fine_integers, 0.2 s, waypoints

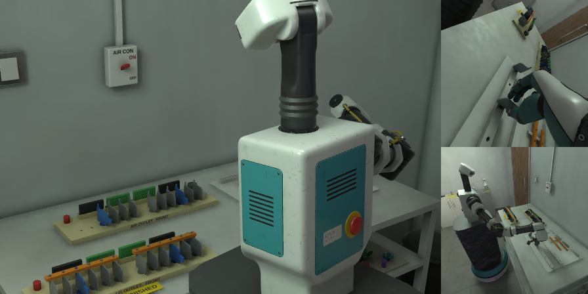R 410 -586 63, 26 1 -96, 15 99 5, 13, tips 15 33 125, 24 60 125, 7 61 125, -10 40 66, -21 38 59. Base. Camera -626 826 822, 66 -66 -35, -70 -71 2
40952,-58550,6287,2262,28665,490,1261,1478,3302,12453,2364,6047,12544,683,6078,12537,-995,4008,6579,-2129,3849,5909,0,0,0

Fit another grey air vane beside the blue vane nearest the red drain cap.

40965,-58552,6230,2286,28682,462,535,1478,3902,12453,2364,5547,12544,583,5578,12537,-1001,3999,6582,-2099,3852,5908,8,27,0
